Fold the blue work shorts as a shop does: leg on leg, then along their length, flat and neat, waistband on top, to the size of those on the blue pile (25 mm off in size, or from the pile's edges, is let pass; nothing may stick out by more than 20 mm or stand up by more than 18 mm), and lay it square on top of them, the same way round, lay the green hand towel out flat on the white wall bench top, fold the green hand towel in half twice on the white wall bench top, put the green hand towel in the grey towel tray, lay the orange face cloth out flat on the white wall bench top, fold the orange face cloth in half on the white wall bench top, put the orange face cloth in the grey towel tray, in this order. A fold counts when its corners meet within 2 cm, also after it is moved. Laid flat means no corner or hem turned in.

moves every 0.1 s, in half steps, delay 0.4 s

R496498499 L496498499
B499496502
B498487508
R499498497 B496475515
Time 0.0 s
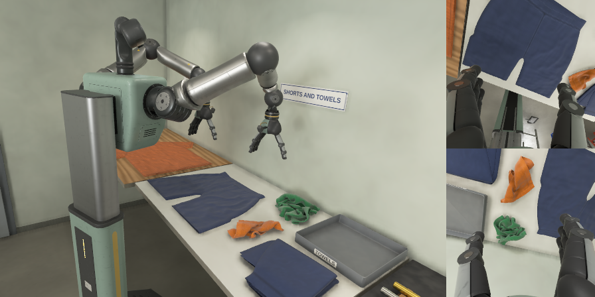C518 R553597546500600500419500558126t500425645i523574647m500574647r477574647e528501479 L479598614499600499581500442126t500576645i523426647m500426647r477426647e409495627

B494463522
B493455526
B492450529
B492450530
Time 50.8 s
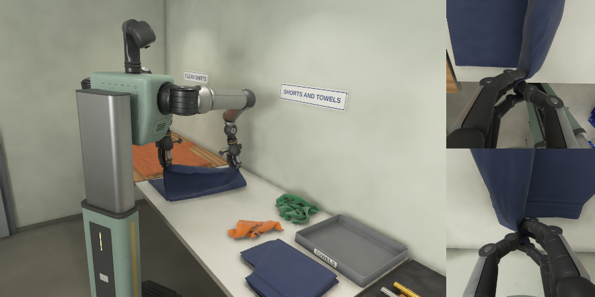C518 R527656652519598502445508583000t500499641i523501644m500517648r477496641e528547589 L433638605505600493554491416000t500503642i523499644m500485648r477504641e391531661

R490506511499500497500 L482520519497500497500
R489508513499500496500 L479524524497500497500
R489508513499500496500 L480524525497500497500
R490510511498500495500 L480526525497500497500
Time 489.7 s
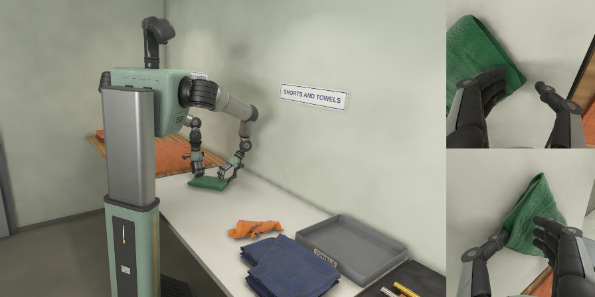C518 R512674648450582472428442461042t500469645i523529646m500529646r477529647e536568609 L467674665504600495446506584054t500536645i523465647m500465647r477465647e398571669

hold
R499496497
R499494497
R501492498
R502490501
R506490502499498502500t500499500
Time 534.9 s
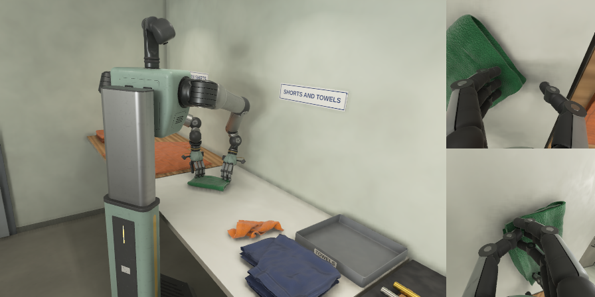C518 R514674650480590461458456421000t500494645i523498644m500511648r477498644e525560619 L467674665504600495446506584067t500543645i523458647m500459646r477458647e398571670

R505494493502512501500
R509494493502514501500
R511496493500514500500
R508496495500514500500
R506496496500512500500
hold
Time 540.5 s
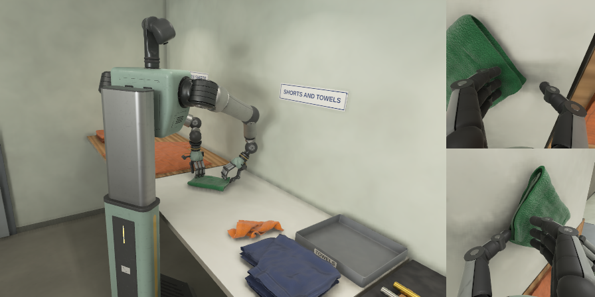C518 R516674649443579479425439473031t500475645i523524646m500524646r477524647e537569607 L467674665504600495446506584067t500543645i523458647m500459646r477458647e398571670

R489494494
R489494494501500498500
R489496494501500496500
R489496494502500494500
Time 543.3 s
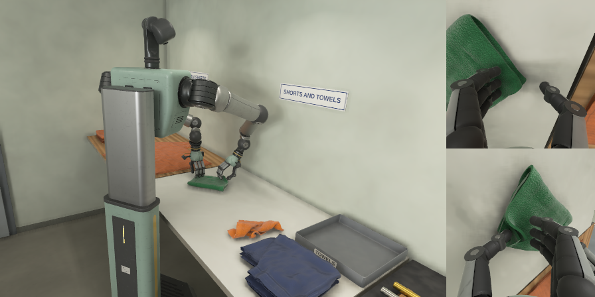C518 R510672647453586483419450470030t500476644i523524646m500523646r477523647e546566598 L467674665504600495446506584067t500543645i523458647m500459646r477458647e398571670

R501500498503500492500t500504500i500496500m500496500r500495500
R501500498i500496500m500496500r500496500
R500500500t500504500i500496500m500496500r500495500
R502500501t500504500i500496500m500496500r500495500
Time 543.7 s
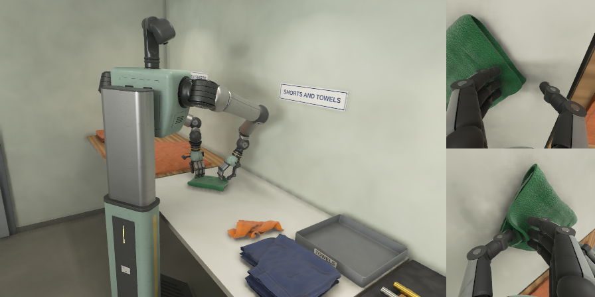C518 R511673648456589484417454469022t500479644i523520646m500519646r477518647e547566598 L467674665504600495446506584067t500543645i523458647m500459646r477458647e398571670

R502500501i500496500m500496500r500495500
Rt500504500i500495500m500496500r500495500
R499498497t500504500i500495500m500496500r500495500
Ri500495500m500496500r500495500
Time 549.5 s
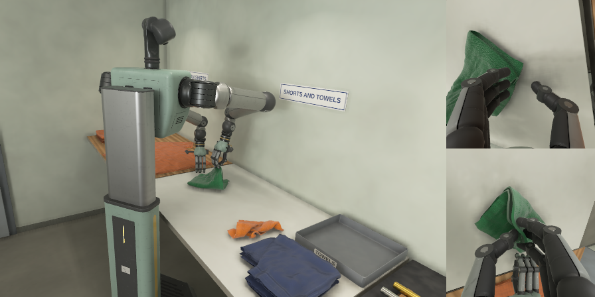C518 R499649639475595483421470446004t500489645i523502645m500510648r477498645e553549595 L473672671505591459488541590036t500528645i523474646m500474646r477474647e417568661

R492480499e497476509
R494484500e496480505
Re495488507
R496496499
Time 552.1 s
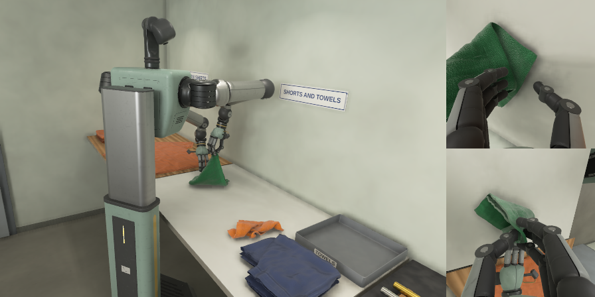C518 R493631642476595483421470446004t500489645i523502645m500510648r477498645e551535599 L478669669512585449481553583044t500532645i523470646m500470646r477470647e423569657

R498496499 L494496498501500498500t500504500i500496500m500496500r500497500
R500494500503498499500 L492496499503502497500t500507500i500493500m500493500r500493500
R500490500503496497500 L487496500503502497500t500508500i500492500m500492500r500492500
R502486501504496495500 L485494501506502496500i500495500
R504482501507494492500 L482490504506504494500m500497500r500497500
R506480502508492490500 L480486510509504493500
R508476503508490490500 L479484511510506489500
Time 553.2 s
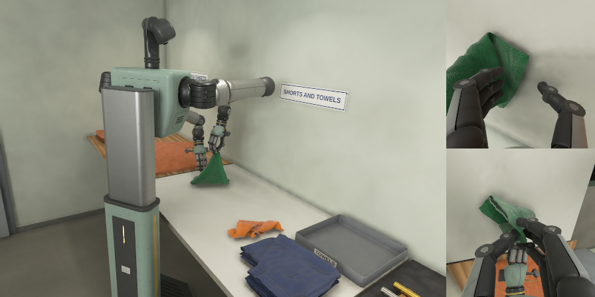C518 R495628643482597487422477441004t500489645i523502645m500510648r477498645e551531599 L475668671515587454486548586060t500539645i523463646m500462646r477462647e411567665

R512468507511488487500 L481480512514508486500
R514468507513486488500e493462495 L483480511514508486500
R514468507514486486500e485454499 L485478507514508486500
R514470507513488488500e491462495 L486478503511508481500
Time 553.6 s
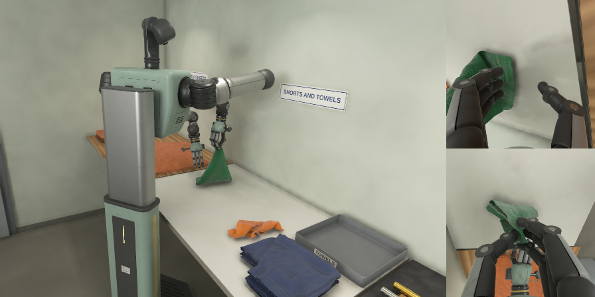C518 R498622645492599494427490433004t500489645i523502645m500510648r477498645e550522599 L470664675521590462496540592060t500540645i523463646m500462646r477462647e395566673

R514470507514488490500e498474489 L485480505508506477500
R514470509514486490500 L488480504507506475500
R513470511514486490500 L490478503505508474500
R513470511514486490500 L488478504503508474500
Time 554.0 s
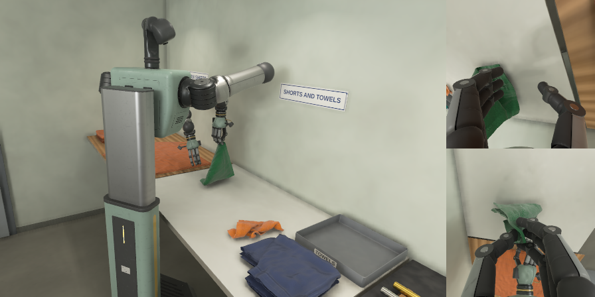C518 R502615647502600503433503426004t500489645i523502645m500510648r477498645e548515598 L467660678528591470505530595060t500540645i523463646m500462646r477462647e382564676

R513470511516488491500 L489480502503508474500
R512470513516488491500 L490478503505508474500
R514470514514486490500 L491476501505508474500
R514472514514486490500 L491478501505508474500
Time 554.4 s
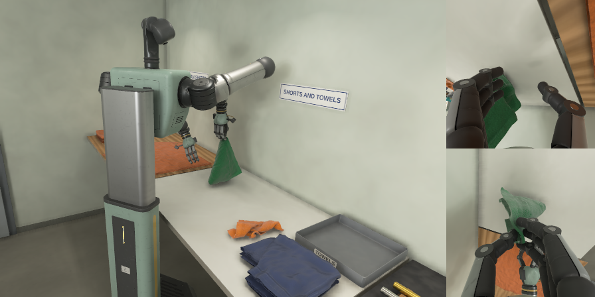C518 R505609650508599514442516420004t500489645i523502645m500510648r477497645e549509594 L465656680543586473515522596060t500540645i523463646m500462646r477462647e368564676

R514472514516488491500 L491478501505508474500
R512472513513488492500 L494478500505508474500
R510474512511488493500 L496478501504506476500
R510476512511490493500 L496482501505506481500
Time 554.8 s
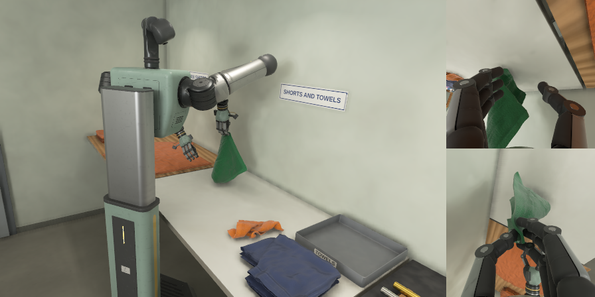C518 R508603653513596526451529418004t500489645i523502645m500510648r477497645e550507590 L463651681557577473525515596060t500540645i523463646m500462646r477462647e357565674

R509482510511492493500 L496482499504506484500
R505486508508494495500 L498486499503504486500
R504488506508494496500 L499490497502502488500
R503490503 L499492497501502492500
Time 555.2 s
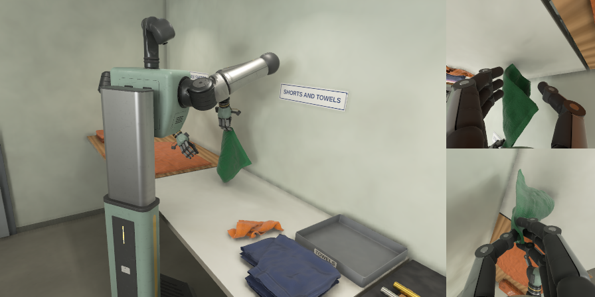C518 R512597657516592537461540417004t500489645i523502645m500510648r477497645e552505586 L462646681570566472532506595060t500540645i523463646m500462646r477462647e348567672

R503494499503498499500 L499494497
hold
hold
hold
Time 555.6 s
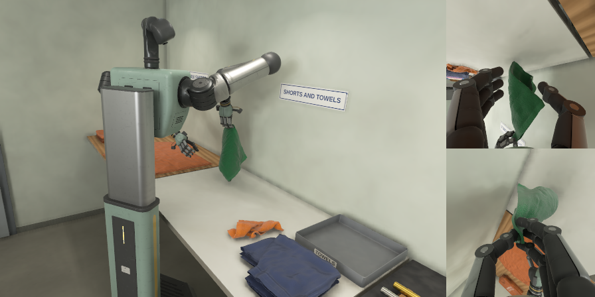C518 R513594660517588544467548418004t500489645i523502645m500510648r477497645e553505583 L462643681576559471536500593060t500540645i523463646m500462646r477462647e345568670

hold
hold
L503498499
R501498498
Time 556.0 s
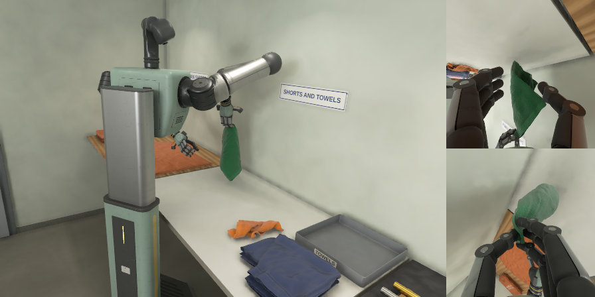C518 R514593660517588545468548418004t500489645i523502645m500510648r477497645e553505583 L462643681576558471536500593060t500540645i523463646m500462646r477462647e344568670

L503498499
hold
hold
hold
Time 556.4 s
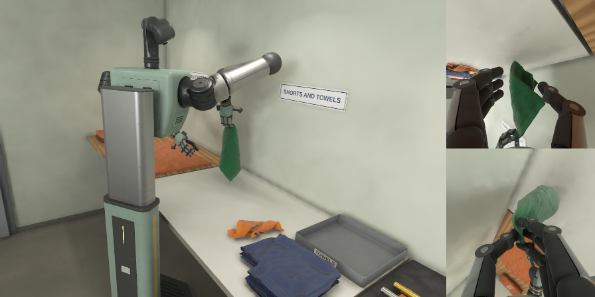C518 R514593660517588545468548418004t500489645i523502645m500510648r477497645e553505583 L462643681576558471536500593060t500540645i523463646m500462646r477462647e345568670

hold
hold
hold
hold
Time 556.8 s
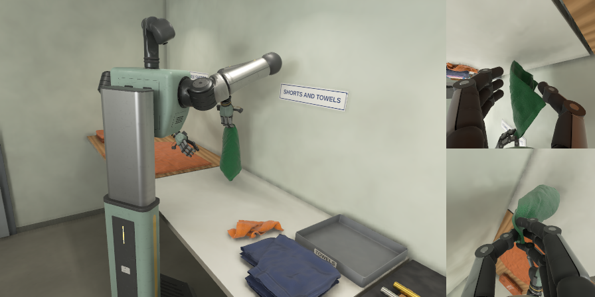C518 R514593660517588545468548418004t500489645i523502645m500510648r477497645e553505583 L463643681576558471536500593060t500540645i523463646m500462646r477462647e345568670

hold
hold
hold
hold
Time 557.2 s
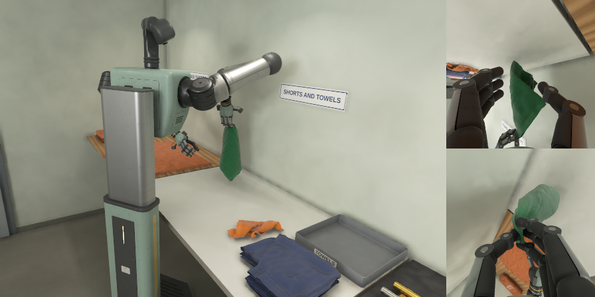C518 R514593660517588545468548418004t500489645i523502645m500510648r477497645e553505583 L463643681576558471536500593060t500540645i523463646m500462646r477462647e345568670

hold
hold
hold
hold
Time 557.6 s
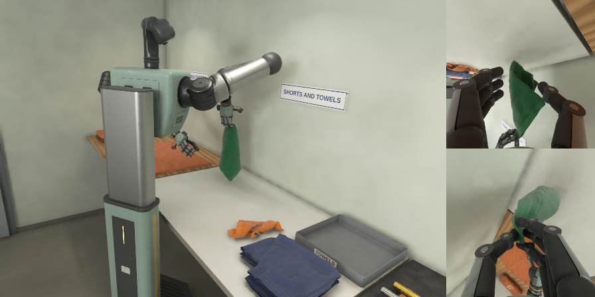C518 R514593660517588545468548418004t500489645i523502645m500510648r477497645e553505583 L463643681576558471536500593060t500540645i523463646m500462646r477462647e345568670

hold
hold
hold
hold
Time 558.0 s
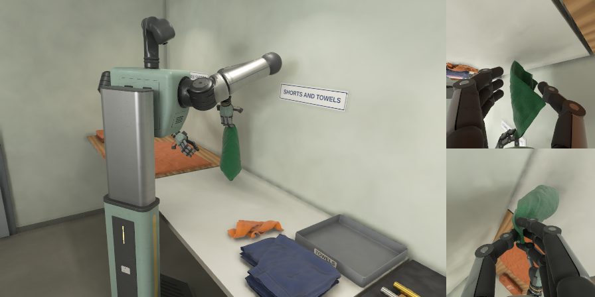C518 R514593660517588545468548418004t500489645i523502645m500510648r477497645e553505583 L463643681576558471536500593060t500540645i523463646m500462646r477462647e345568670

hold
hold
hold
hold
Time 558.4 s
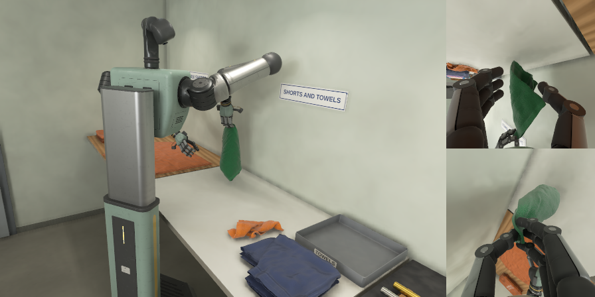C518 R514593660517588545468548418004t500489645i523502645m500510648r477497645e553505583 L463643681576558471536500593060t500540645i523463646m500462646r477462647e345568670

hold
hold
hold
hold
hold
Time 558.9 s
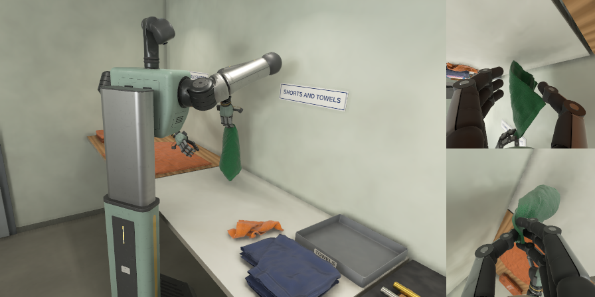C518 R514593660517588545468548418004t500489645i523502645m500510648r477497645e553505583 L463643681576558471536500593060t500540645i523463646m500462646r477462647e345568670

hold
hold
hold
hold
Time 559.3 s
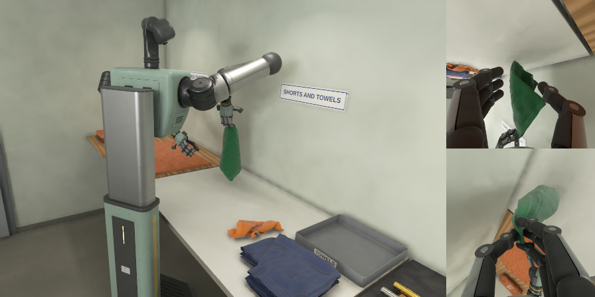C518 R514593660517588545468548418004t500489645i523502645m500510648r477497645e553505583 L463643681576558471536500593060t500540645i523463646m500462646r477462647e345568670

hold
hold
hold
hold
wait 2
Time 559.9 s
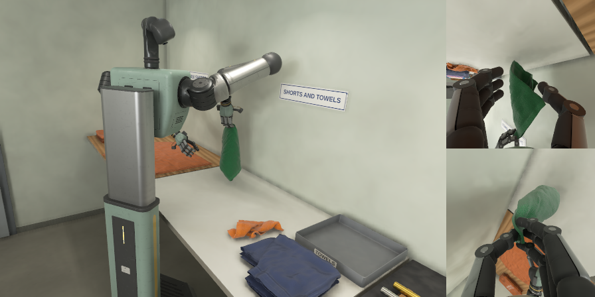C518 R514593660517588545468548418004t500489645i523502645m500510648r477497645e553505583 L463643681576558471536500593060t500540645i523463646m500462646r477462647e345568670

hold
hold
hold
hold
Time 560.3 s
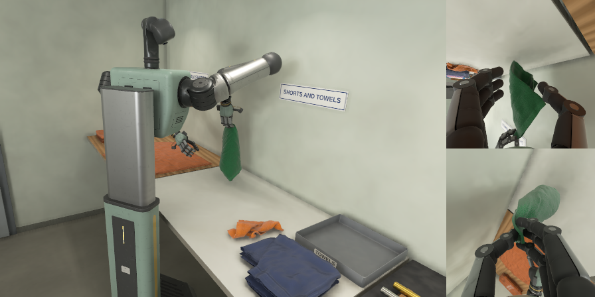C518 R514593660517588545468548418004t500489645i523502645m500510648r477497645e553505583 L463643681576558471536500593060t500540645i523463646m500462646r477462647e345568670

R499498497500498500500
L499496497500502500500
R499498496500496500500 Le507494505
R501498496500492500500 L501494498500502500500
R501498496500490500500e507502488 L503492497500502500500
R501500496500488500500e507502486 L503492497500504500500
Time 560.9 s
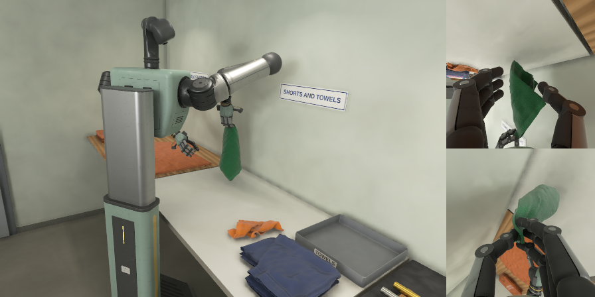C518 R514593660517588545469548418004t500489645i523502645m500510648r477497645e554505583 L463643681576558471536500593060t500540645i523463646m500462646r477462647e345568670

R502498494501484498500 L501490496500504500500
R502498494500482500500 L501490496499504502500
R502498494500482500500 L503488497499506502500
R503500497500480500500 L503486497500508500500
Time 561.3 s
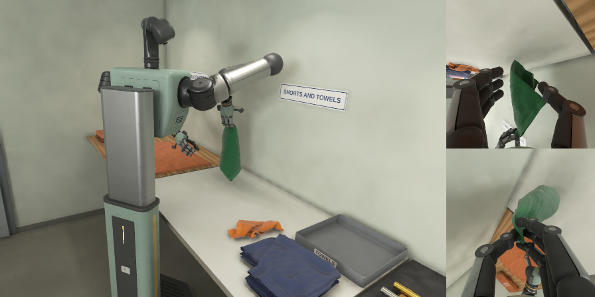C518 R514593660514588546473548416004t500489645i523502645m500510648r477497645e555506580 L463642681575558469538500593060t500540645i523463646m500462646r477462647e346566671

R504500495500478500500 L503486497499506502500
R502498494500478500500 L503486497499506502500
R502498494500478500500 L503486497500506500500
R503498497500478500500 L503488497499506502500
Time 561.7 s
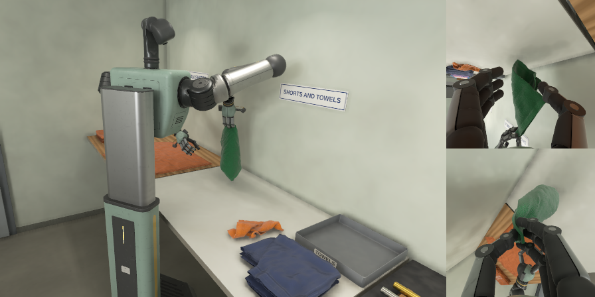C518 R515593659509588547483548414004t500489645i523502645m500510648r477497645e557507576 L463640681574558466541501591060t500540645i523463646m500462646r477462647e347565672

R501498496500478500500 L503486497499506502500
R501498496500478500500 L503486497500506500500
R504498495500478500500 L503488497500506500500
R504498495500480500500 L503486497499506502500
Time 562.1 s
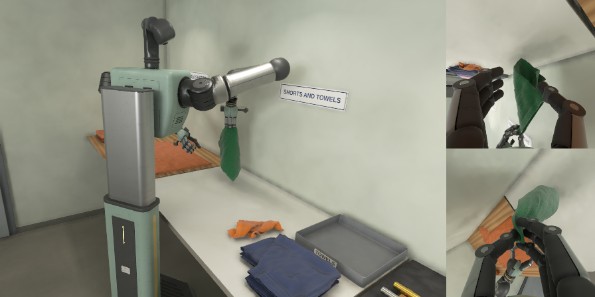C518 R515594659501588548498548412004t500489645i523502645m500511648r477497645e560511570 L464637681572559463545501589060t500540645i523463646m500462646r477462647e349563673

R501498496500480500500 L503486497499506502500
R501500496500478500500e504504489 L501488496499506502500
R501500496500478500500 L501488496497506501500
R501496496500478500500 L503486497498506499500
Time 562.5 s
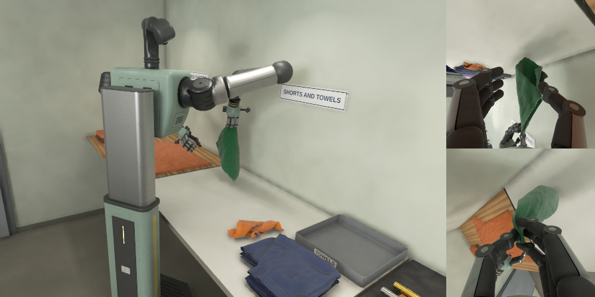C518 R516594658493588547513548413004t500489645i523502646m500511648r477497645e563514565 L465635680569559459549502587060t500540645i523463646m500462646r477462647e352561675

R502496494500478500500 L503486497500508500500
R501498496500478500500 L502488494499508502500
R503498497499478502500 L503488497499506502500
R503498497499480502500 L503486499500506500500
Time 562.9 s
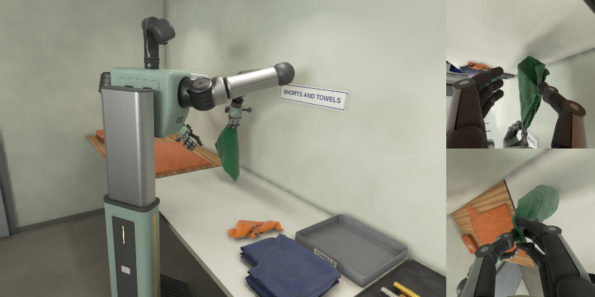C518 R517594658486588546527548416004t500489645i523502646m500511648r477497645e564515562 L466632680567560455553504585060t500540645i523463646m500462646r477462647e355559676

R501498496500480500500 L503486497500506500500
R499500496500482500500 L501488496499504502500
R501498496500484500500 L501490496499504502500
R501498496500486500500 L501492498500504500500
